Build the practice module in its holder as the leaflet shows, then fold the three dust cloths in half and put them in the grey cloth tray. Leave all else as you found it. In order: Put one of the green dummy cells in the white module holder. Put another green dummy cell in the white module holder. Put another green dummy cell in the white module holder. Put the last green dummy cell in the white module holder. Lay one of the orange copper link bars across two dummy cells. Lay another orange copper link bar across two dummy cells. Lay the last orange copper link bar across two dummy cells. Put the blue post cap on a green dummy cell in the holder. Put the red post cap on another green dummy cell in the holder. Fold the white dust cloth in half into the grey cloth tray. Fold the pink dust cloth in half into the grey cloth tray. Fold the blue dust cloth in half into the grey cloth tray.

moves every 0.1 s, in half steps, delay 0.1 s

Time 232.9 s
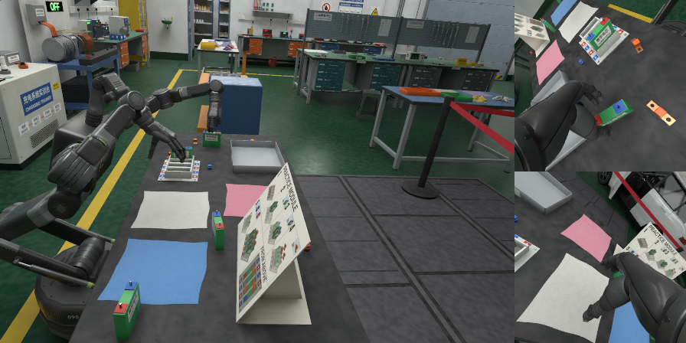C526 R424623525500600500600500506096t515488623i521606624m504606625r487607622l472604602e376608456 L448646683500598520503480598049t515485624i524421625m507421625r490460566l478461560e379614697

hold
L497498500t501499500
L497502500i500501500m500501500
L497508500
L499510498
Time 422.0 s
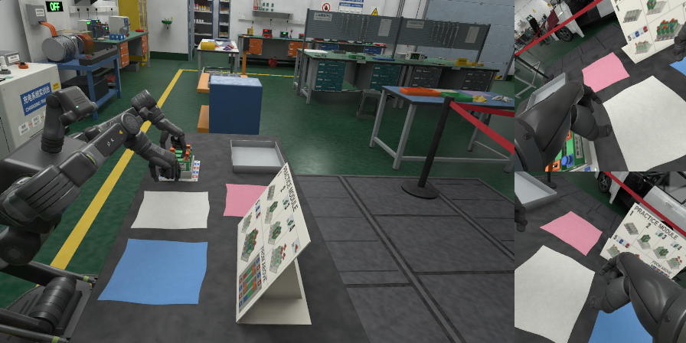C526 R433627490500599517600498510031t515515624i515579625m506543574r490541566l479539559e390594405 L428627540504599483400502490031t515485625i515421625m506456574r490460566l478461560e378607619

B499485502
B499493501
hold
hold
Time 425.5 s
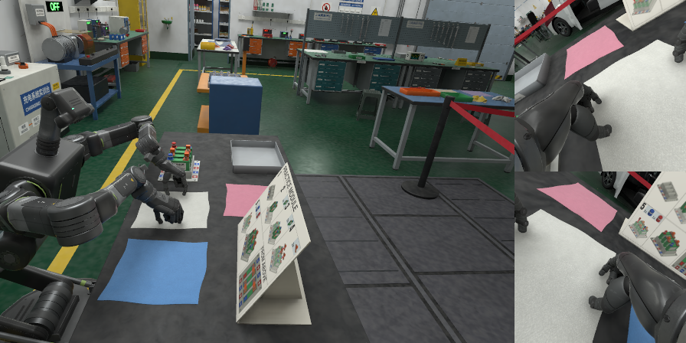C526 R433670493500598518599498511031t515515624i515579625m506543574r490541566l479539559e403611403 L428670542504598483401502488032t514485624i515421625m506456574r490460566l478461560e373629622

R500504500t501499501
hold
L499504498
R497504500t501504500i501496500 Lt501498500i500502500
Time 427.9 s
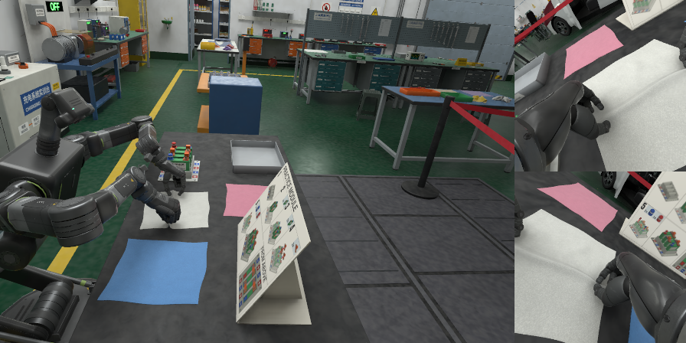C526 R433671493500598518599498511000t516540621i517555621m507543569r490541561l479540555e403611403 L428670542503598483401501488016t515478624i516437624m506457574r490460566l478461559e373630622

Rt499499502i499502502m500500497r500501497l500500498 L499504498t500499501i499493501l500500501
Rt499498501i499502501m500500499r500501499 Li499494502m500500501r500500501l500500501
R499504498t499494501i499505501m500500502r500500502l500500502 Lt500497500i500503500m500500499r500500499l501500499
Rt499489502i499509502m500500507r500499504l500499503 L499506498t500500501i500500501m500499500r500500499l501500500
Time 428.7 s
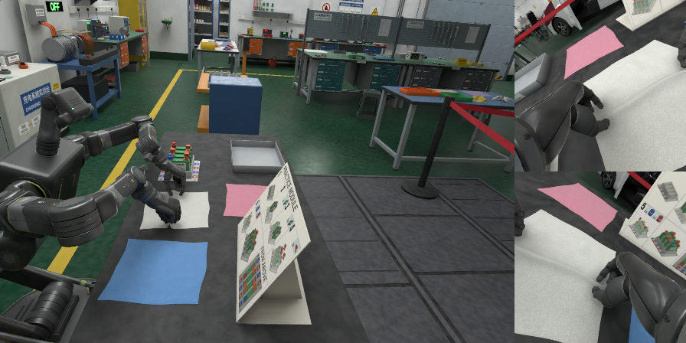C526 R434671493500598518599498511003t516534623i516561624m506543573r490540562l478539556e403611403 L428670542504598483401502488013t515473625i515434625m506457575r490460566l479461559e373630622

R498506497l500500503 Lt501491498i501509498m500500498r500500499l500500499
R498504497t499496502i499504501r500500502 Lt500497500i500501500m500500499r500500501l499500500
Rt500504500i501497499m500500499l501500499 Lt501490497i501506498m500500498r500500499l500500499
Rt501512497i502489496m500500497r500500497l501501498 L500504500t500499500i499498501m500500501r500500501l500500501
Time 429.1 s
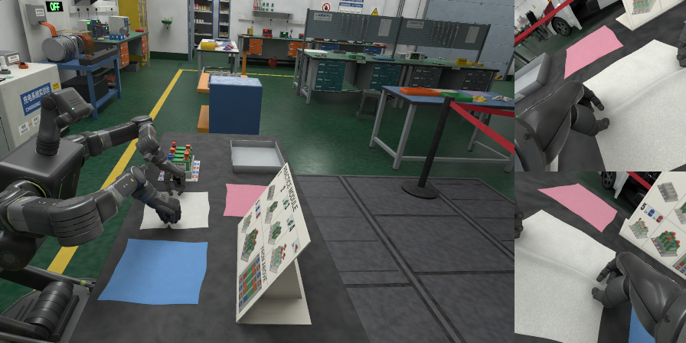C526 R433670493500598518599498511005t516532623i515562625m507543574r490541566l478539559e403611403 L428670542504598483401502488009t515472625i516438625m506457573r490460566l478461559e373630622

Rt502521492i504479492l501500497 Lt501492498i500504499r500499500l501500500
Rt502523490i504480491m500500497 Lt502481494i502514495m500500498r500499498l500500498
Rt501518493i502486494m500500497r499500497l500500498 Lt500501500i500499501m500500501r500500501l501500500
Rt500515494i498489495m500500497l500500498 Lt500496499i500501500m499500500r500501500
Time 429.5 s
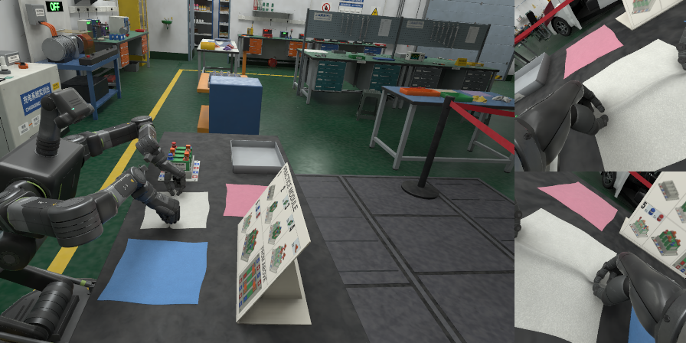C526 R433671493499598518599499511000t518540622i525552622m507543571r491541563l479539556e403611403 L428671542504598483401502488000t516463622i517446622m507457573r490459565l479461558e373630622

Rt501520491i495485493m500500497r500500497l500501498 Lt500489497i501508497m500500497r500500498l500499498
Rt503517493i500484493m500500497r500501497l501501498 L497502500t501485495i502514494m500500497l500500497
R500504497t503511496i500490496m500500497l500501498 L499504498t501488496i502511496m500500497r500500497l501500497
Rt502507498i499494498m500500497r500501497l500501498 Lt500492498i501506498m500500497r500500497l501499498
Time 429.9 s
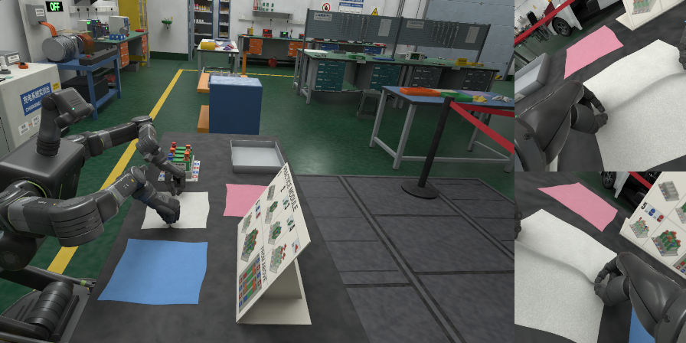C526 R433671493500598518599498511000t514540622i519553623m507543567r490541559l479540554e403611403 L428671542504598483401502488000t516462622i517446623m506456571r490460563l479461556e373630622

Rt502504500i499498500m500500497l500501498 Lt500496499i501503500l501499498
Rt502501500i499500500m500501498r500501498 Lt500498500i500501500m500500497r500500497l500500498
Rt502500501i499501501 Lt499500500i499500500m500500497r500500497l500500498
Rt502501500i500499500m500501500r500501500 Lt499495499i500504499r500499498
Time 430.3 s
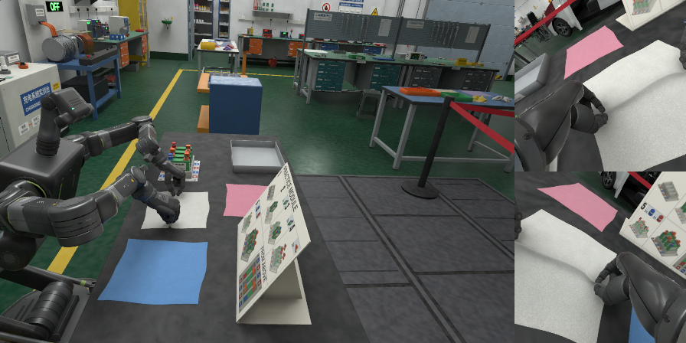C526 R433671493500598518599498511000t514540622i517555623m507544563r490542557l478541551e403611403 L428671542504598483401502488000t516462623i517445623m506456567r490460560l479460554e373630622

Rt501504499i500496499 Lt500491497i501508497m500499497l500499499
R499504498t502513495i502488495m500500501r500500501l500500501 L498506501t501482493i503516493m500499499
Rt504522490i504479489 Lt503471485i505526485m500499499r499499499l500499499
Rt505529486i506473485r499500500 Lt504469484i506528484m500500499
Rt505530485i506472484m500501499r499501499l500500499 Lr500499498l500499499
Rt505530484 Lt503469484m500500498
Rt505530484i506471483 L498504501t504468484i506529484r500499499
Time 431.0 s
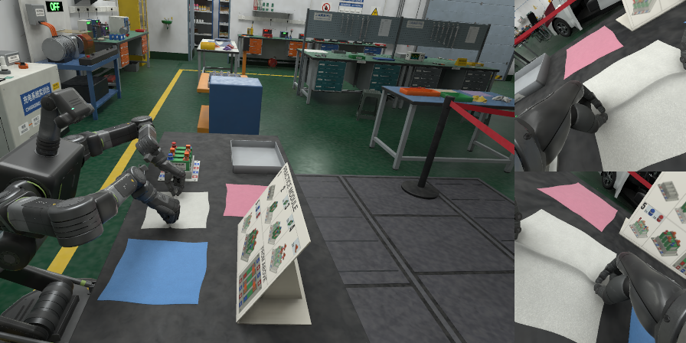C526 R433671493500598518599498511000t514541622i516554624m507545564r490543557l478542552e403611403 L428671542504598483401502488000t516461623i517447623m506455564r490458557l478458552e373630622

Ri506470483r500500499
Rt505530484 L498506501t504468483i506529483
Lt504466482i507530482r500499499
Rt505531483
Ri506470482
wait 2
Rt505528486i506472485r500500501 Lt503469485i506527485m500500501r500500501
Rt503516494i503484493m500500502r500498503l501498502 Lt501482493i503515493m500499503r500501502l501502502
Rt501498500i500501500m500499506r500499505l500499504 L498506501t500499500i500499500m500501508r500501505l501503504
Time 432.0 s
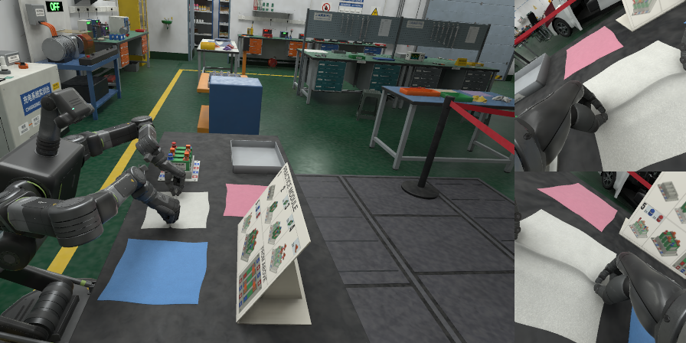C526 R434671493500598518599498511000t514541622i517554624m507545563r490543556l478542551e403611403 L428670542504598483401502488000t516461623i517447624m507455563r490457556l478458551e373630622

R504504499t500492502i498507502m500499506r500499505l501498505 L501506502t499506501i499493501m500502509r500502505l500502504
R507504502t499489502i496510502m499500506r500499504 L503504500t498508501i497490501m500501508l500501503
R508504501t500488502i497511501m499500506r500500502l500500502 L506504501t498509501i497490501m500501504r500500502
R507506500t500487502i497512501m500500502r500500502l500500502 L506504501t497510501m500500502r500500502l500500502
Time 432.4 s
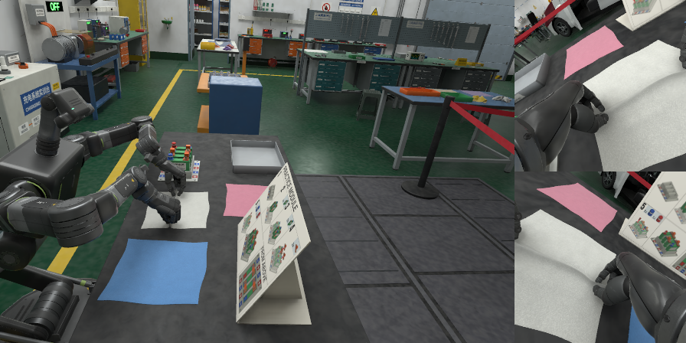C526 R434670493500598518599498511000t515537623i516557625m507544570r490541562l479539556e403611403 L429671542504598483401502488000t517464624i516441625m507457572r490459561l478461556e373630622

R507504500t500487501i497511500m500500502r500500502 L504506502t497509501i499497501
R507504500t500487501i497510500m500499501r500500502l501500502 L503506500t498510501i500498500r500500502l500500502
R508504501t500487501i498509500r500500502 L503506500t497510501i500498500r500500502
R506504501t500486500i498509500l501500501 L504504502t497511501i500495500l501500502
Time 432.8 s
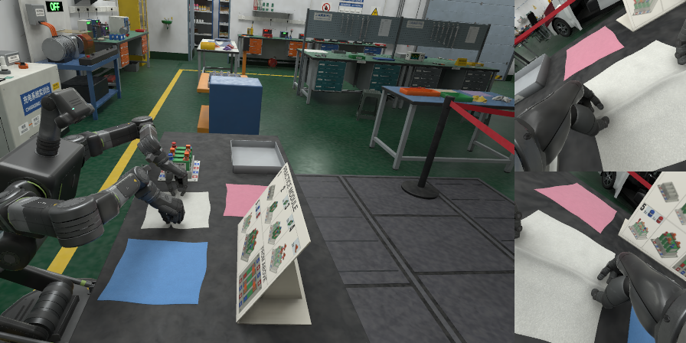C526 R436670493500598518599498511012t515529624i515568625m506544573r490541564l478539558e404611404 L430670542504598483401502488008t516470624i515436625m507457574r490459564l478461558e374630621

R506504501r500499501l500500501 L502504503t497511501
R504504502t500495501i500503500 L501506502i500498500r500501501
Rt500510499i501492499m500500499r500500499l500500499
Rt502525495i504479495m500500497r500500497l500500497 Lt498499500i500504499
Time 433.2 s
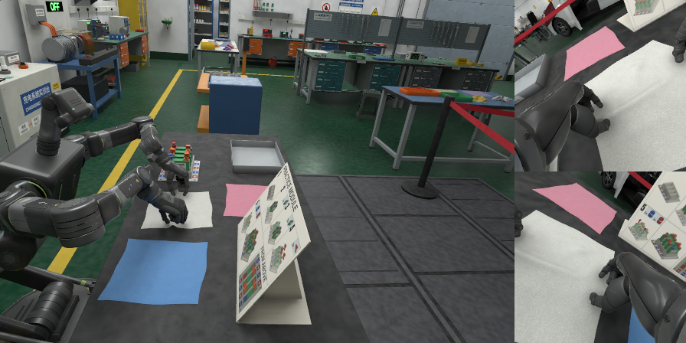C526 R438670493500598518599498511023t515521623i514573625m506543574r490540566l479539559e404612404 L431670542504598483401502488016t516475624i515432625m507457574r490459565l479461560e374630621

Rt503537488i505467489l501500497 Lt500489498i501511497m500500497r500500498l500500498
Rt503532488i504474490m500500497r500500497l501501497 Lt501481496i503518495r500500497
Rt498482504i498516505m500500502r500500502l500500502 Lt501479494i503517494m500500497l501500497
Rt498478504i498520505r500500502l500500502 Lt498504501i498490503m499500502r500500502l500500501
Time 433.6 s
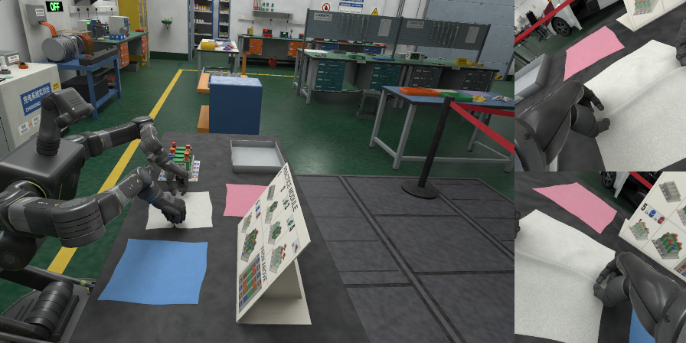C526 R438671494499598517599499511000t517540620i517555621m506543571r490540563l479539556e404612404 L431671542504598483401502489005t516470623i517443622m507457572r490460564l479461558e374630621

Rt497475505i496522505m500500504 Lt498512503i497484504r500500502
Rt498482503i497516502m500500502r500500502l500500502 Lt498514503i497483504m500500502
Rt499487502i498511501 Lt498514503i499492502m500500501r500500501l500500501
Rt499489501i499506500r500500501 Lt498514502i499495501
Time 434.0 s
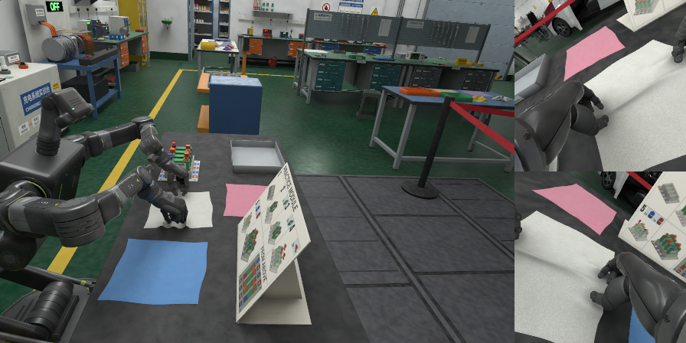C526 R438670494500598518599498511019t515524625i515573626m506543574r490540565l479539559e404612404 L431671542504598483401502488007t516467623i515434625m506457574r490460565l479461559e374630621

Ri499502500 Lt497514502i499496501
Ri499500500 Lt497514502
Ri500499500
Rt498491501i500498500 Lt497513502
Ri500497499 Lt497513502i499499500
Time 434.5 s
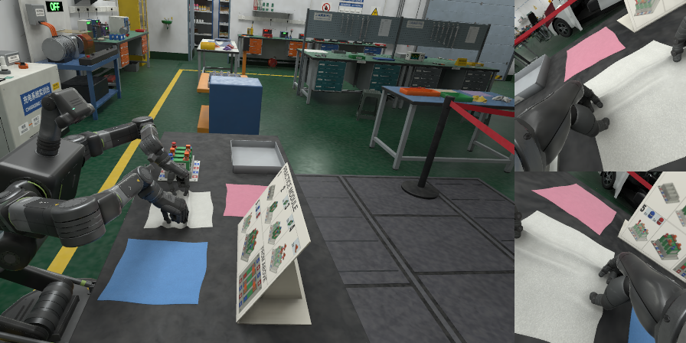C526 R439670494500598518599498511022t515522625i514575626m506543574r490540566l478539560e404612404 L432670542504598483401502488014t516472624i515431626m506457574r491460566l479461560e374630621

Rt498492500i500497499
R493502498i500496499 L494504499t497514501i500501499
R493498498t498493500i501497500 L493500500i501502499
R494492499 L494494499t497514501
R497486500t498492500i500501500 L494488499t497514500i500498500
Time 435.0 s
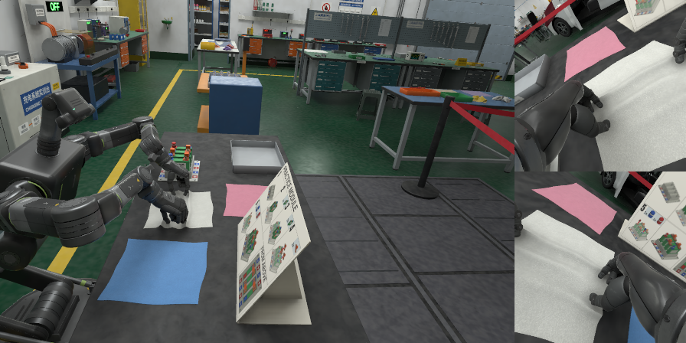C526 R438670493499598517599499511023t515519625i515571625m506543574r490540566l478539560e404612404 L431670543504598483401502488019t515478625i515432625m506457574r491460566l479461560e374630621

R500480500t499495500 L499482498
R504478499500498500500t501500500i500505500 L503480500500500500500t501499499i500496500
R509482498t501500500i500507500 L508484501500498503500t502497499i500492500
R512486499500496503500t501502500i500505500 L510486503t503496500i500494500
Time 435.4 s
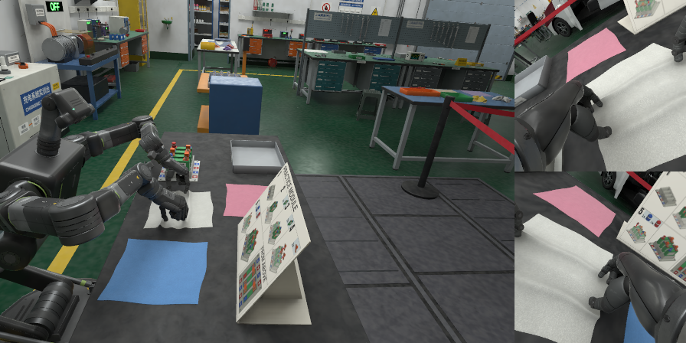C526 R439667494499598517599499512030t514514625i515574625m506543574r490540566l478539560e403610404 L432667543504598483401502488029t513487625i515429625m506457574r491460566l479461560e374629621

R512488499500496503500t501496500i500508500 L511488501500496503500t502503500i500490500
R510490500500496503500t501499500i500503500 L510488503500496503500t501501500i500497500
R507492500t500494500i500506500 L507492502t500506500i500493500
R504494499500498503500 L504494502i500495500
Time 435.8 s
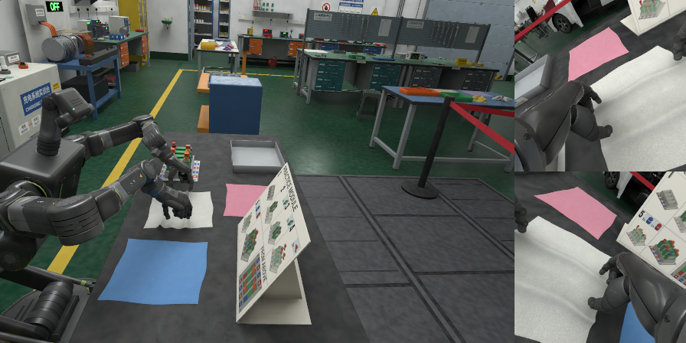C526 R441665493497599517599501514035t515512625i515581625m506543574r490540566l478539560e403610404 L434665543502598483401499486034t515487624i515420625m506457574r491460566l479461560e375628620

L502496499501500502500
Lt500502500
hold
hold
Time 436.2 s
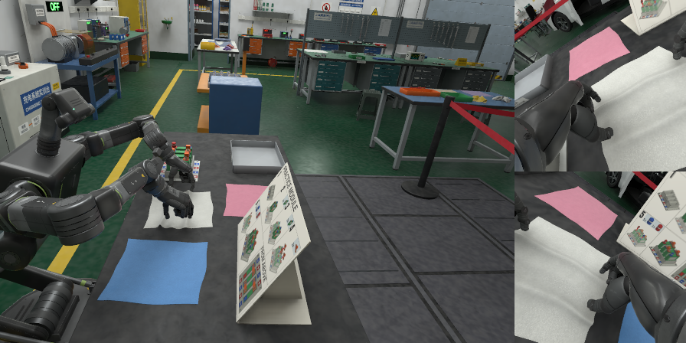C526 R441665493496598517599502515041t515508625i515585625m506543574r490540566l478539560e403610404 L434665543501599483401498486041t515492624i515415625m506457574r491460566l479461560e376627620

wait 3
R497504500 L497504500
R497510500 L496510501
R497516500 L496516501
R497516500 L496516501
R497516500 L497514500497500500500
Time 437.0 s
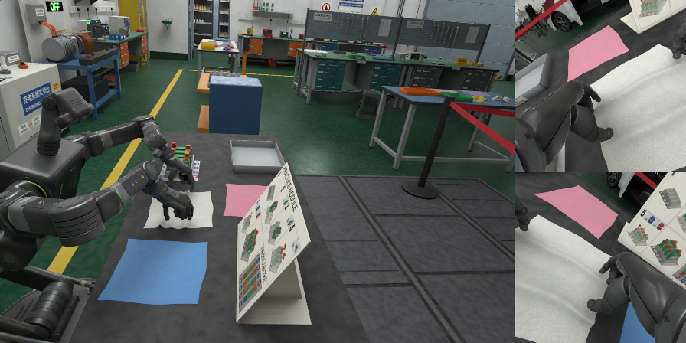C526 R441666493496598517599502515041t515508625i515585625m506543574r490540566l478539560e403611404 L434667543501599483401498486041t515492624i515415625m506457574r491460566l479461560e376628620

R497514500 L497512500
R497510500 L497508500
hold
hold
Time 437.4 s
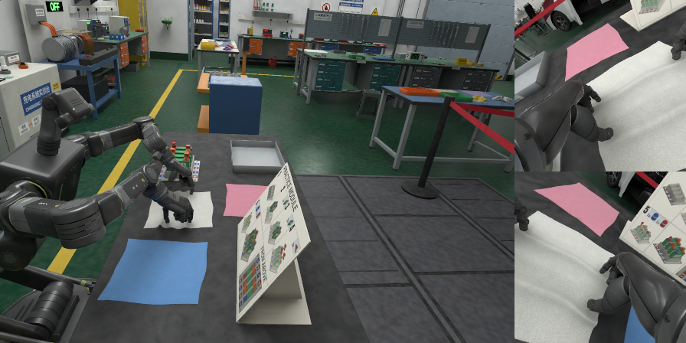C526 R441669494496598517599502515041t515508625i515585625m506543574r490540566l478539560e404612404 L434669543501598482401498486041t515492624i515415625m506457574r491460566l479461560e375630620

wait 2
R497500500 L499502498
R497504500 L499506498
R497508500 L498508497
R498508501 L498508497
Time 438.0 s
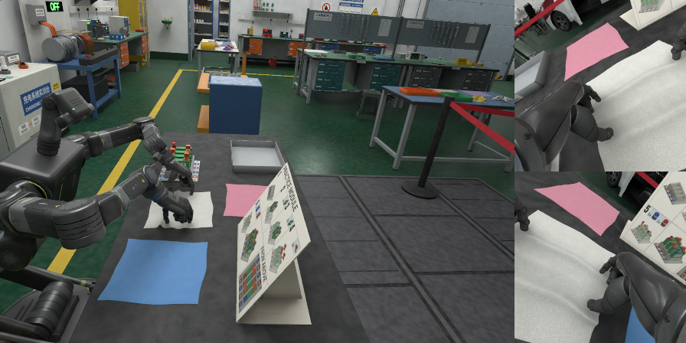C526 R441670494496598517599502515041t515508625i515585625m506543574r490540566l478539560e404613404 L434670543501598482401498486041t515492624i515415625m506457574r491460566l479461560e375630620

R498510501 L498508497
L499508498501500502500
R498508501 L499508498
Rt501502500i501498501 Lt500498500i500503500
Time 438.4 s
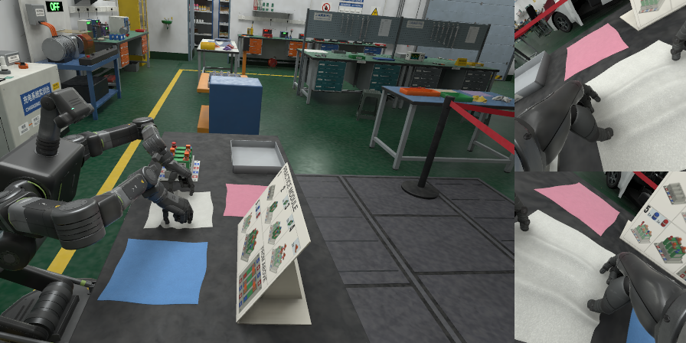C526 R441670494497598517599501515041t514508625i515585625m506543574r490540566l478539560e404613404 L434670543502598482401499486041t515492624i515415625m506457574r491460566l479461560e375631620

Rt501506500i501493500m500500499l501500499 Lt501494500i501507500
R497506500t502518499i502482499m500500497r500500497l501500498 Lt501482499i501518499m500500497r500500498l500500498
R497506500t502529495i503471495l501500497 Lt502471496i503528496r500500497l501500497
Rt503536492i504465491m500500497r500500497 L497506500t503465493i504534493m500500497
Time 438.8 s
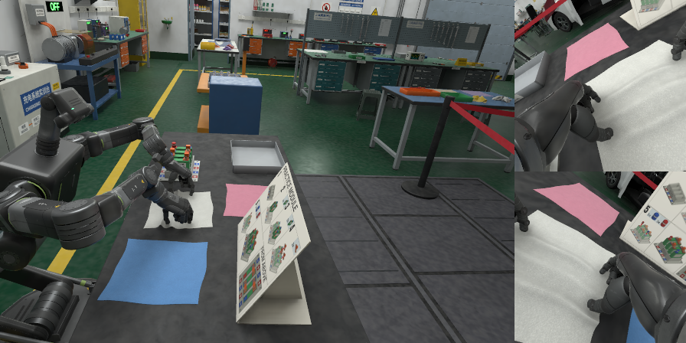C526 R441670494497598517599501515038t515510625i515582625m506543573r490540566l479539559e404613404 L434670543502598482401499486039t515490624i515417625m506457574r491460565l479461559e375631620

Rt502529491i503472491m500500497r500500497l501500497 Lt502467492i503528492m500500497r500500497l501499497
Rt501514496i501489497l500500498 Lt501480494i501511496l500500498
Rt500503500i500500501m500500499r500500499l500500499 Lt500498499i500499501m500500499r499500499l500500499
Rt498490503i498513505m500500502r500500502l500500502 Lt499510503i498487504m500500502r500500502l500500502
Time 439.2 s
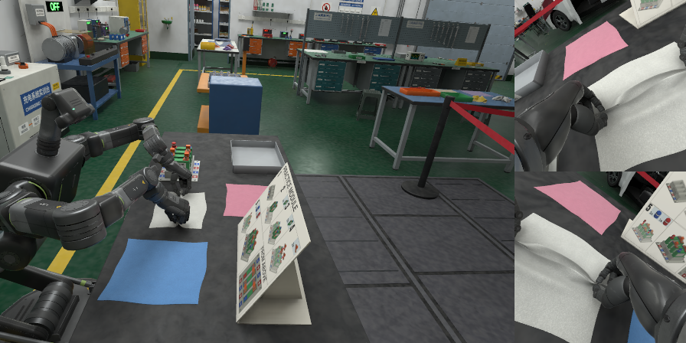C526 R441671494496598517599502515000t517537620i518553620m506543569r490540562l479539555e404613404 L434671543501598482401498486000t517462620i517447620m506456569r491460562l479460555e375631620

Rt498481504i498522505m500499504r500501504l500500504 L497498500t498519504i497479505r500499504l500500502
Rt498479504i498520504 Lt498522504i497479504m500500502
Rt498480502i498519502m500500502r500500502 Lt498521503i498480503m500500502r500500502l500500502
R499504498500500500500t498484501i498516501m500501501 Lt499515501i499483501m500500502r500501501
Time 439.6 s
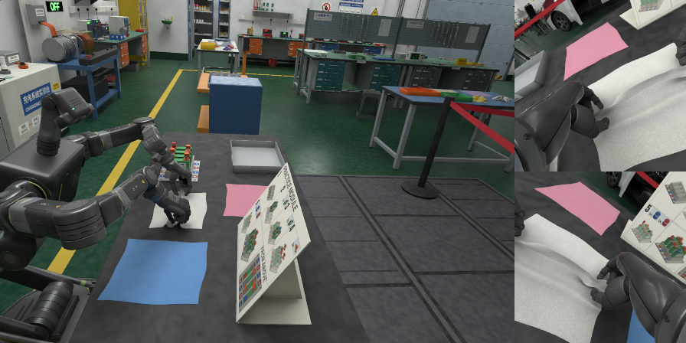C526 R441670494496598517599501515014t516525624i516567624m506542573r490541565l479539559e404613404 L434671543501598482401499486015t516475624i516433624m506457571r490459565l479461557e375631620

Rt498488500i498514501m500501501 Lt499511500i499485501m500500502l500500502
Ri499512501 Li498487501
Ri499511501 Li498488501m500500501
R502506499t500503500i499503501 Lt500496500i499496501
